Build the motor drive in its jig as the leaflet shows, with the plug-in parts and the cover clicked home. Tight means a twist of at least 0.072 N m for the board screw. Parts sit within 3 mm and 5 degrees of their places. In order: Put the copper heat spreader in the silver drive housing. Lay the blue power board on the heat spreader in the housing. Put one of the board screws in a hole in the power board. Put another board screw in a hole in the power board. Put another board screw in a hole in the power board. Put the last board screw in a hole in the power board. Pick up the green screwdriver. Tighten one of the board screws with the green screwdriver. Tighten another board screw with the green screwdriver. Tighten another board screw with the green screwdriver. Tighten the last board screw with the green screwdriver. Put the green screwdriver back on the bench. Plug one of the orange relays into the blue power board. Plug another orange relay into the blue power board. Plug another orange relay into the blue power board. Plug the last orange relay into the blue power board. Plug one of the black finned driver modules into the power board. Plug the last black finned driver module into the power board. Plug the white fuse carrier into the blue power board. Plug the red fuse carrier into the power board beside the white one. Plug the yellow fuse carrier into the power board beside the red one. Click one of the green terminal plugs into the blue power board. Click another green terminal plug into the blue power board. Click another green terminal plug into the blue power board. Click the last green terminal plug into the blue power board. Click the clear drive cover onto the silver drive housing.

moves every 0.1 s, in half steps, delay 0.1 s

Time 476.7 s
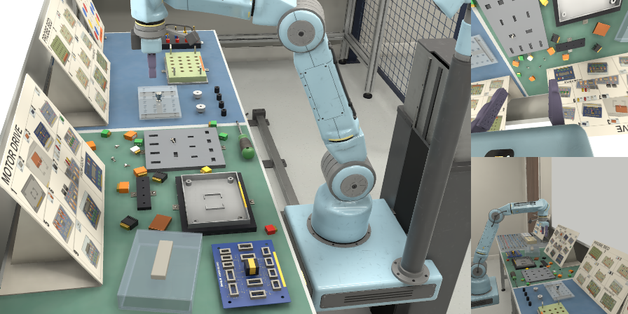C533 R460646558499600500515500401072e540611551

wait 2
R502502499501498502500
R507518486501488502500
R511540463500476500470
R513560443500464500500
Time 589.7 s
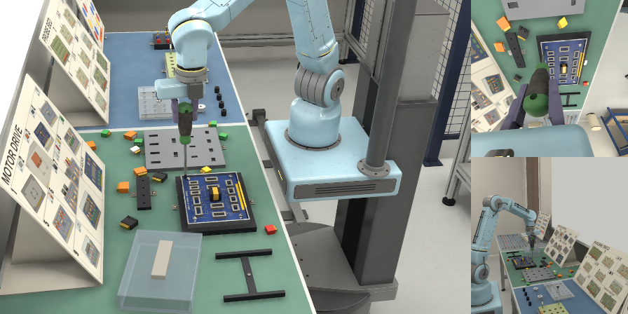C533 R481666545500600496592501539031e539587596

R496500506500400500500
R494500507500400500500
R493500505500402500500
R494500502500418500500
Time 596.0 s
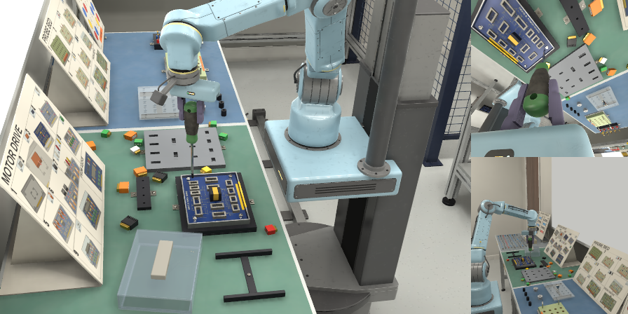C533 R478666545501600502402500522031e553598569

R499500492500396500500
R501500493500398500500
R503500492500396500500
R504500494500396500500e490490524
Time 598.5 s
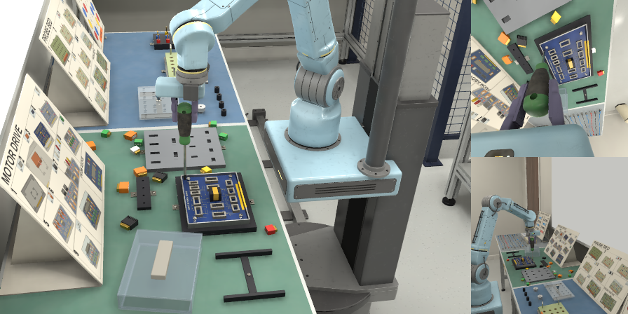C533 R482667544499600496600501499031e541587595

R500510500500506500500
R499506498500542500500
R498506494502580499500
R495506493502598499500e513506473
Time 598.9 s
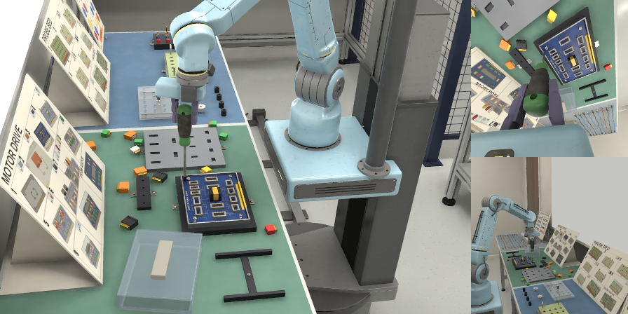C533 R482668543498600496597501477031e541588594

R495506493502604499500
R494506496502608499500
R493506499502606499500
R493506499501606497500
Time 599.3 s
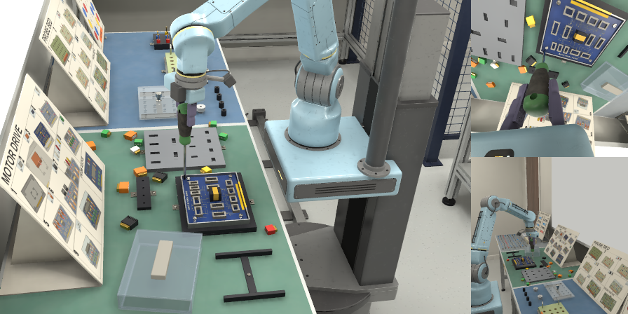C533 R480668542496600498553501415031e544589589

R493506499501608497500
R494506500501606497500e513514464
R494506502499606498500
R495506504500606500500
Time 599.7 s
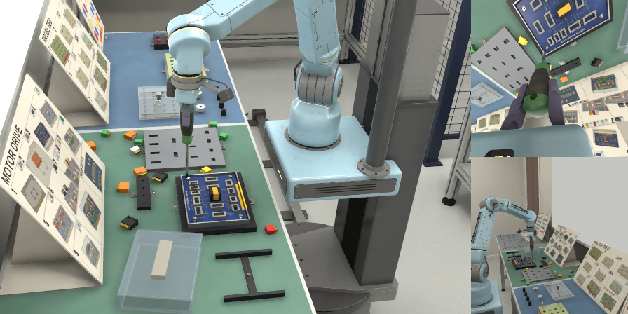C533 R479668542496600501475500403031e546591583

R496506506501606497500
R498506505499608498500
R498506505499606498500
R500506506499604498500e516520461
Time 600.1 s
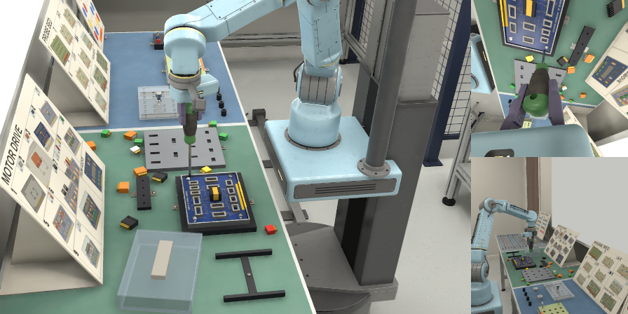C533 R478667543498600503418500443031e549593577

R500506506499608498500
R504506505500606500500
R502506506500606500500
R504506505498608501500
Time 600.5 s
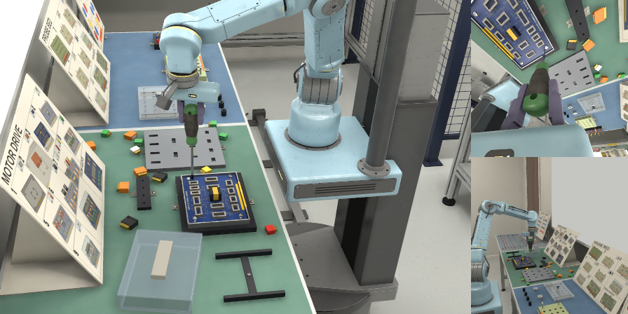C533 R478667545501600503404500527031e552598569

R506506504498608501500
R508506503498606501500
R507506501501606502500
R506506500501604502500e524552443
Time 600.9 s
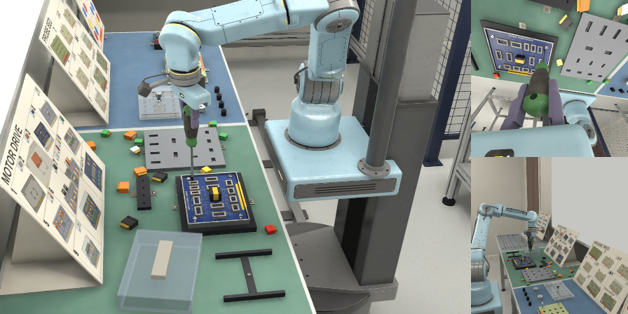C533 R479667546503600500453501588031e557604560

R507506497501602502500
R506506498501566502500
R501506497501524502500
hold
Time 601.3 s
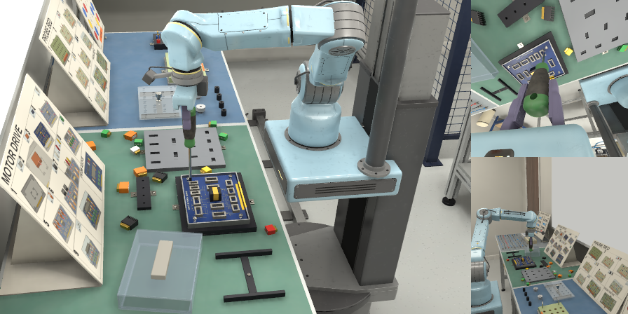C533 R481667546503600498509501600031e561613551

hold
R500496500501494502500
R498488501501484502500
R498488501500470500500
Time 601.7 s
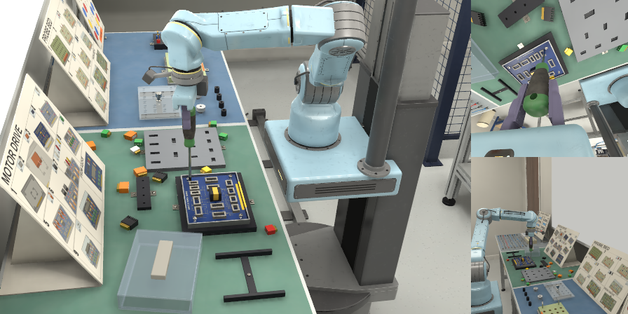C533 R481667546503600499508501600031e561613551

R497494499500456500500
R496498500500430500500
R494500500500408500500
R491500499497398499500
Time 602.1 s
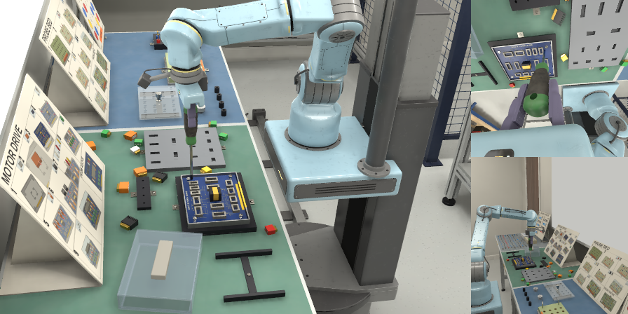C533 R480666546503600501465500594031e559607556

R492498497497396499500
R494498496500396500500
R495498493500394500500
R497498493500396500500
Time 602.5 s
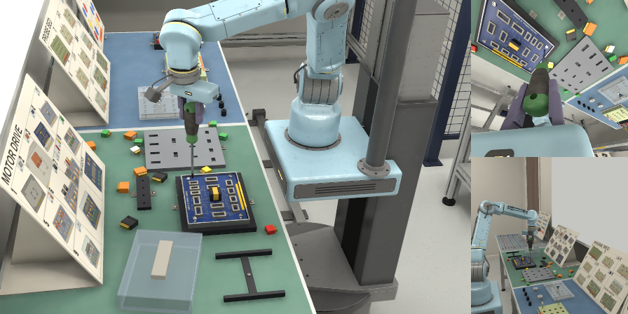C533 R478666545501600502408500540031e554599566

R497500493500398500500
R499500492500396500500
R499500492500396500500
R503498492500396500500
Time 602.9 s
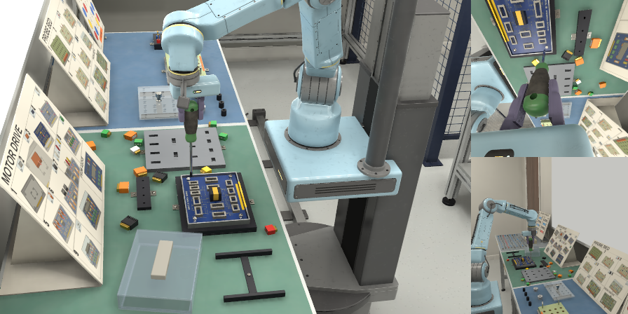C533 R478666544499600503407500463031e550594575

R504498494500396500500
R505500496500396500500e490490524
R507500495500398500500
R507500495500396500500
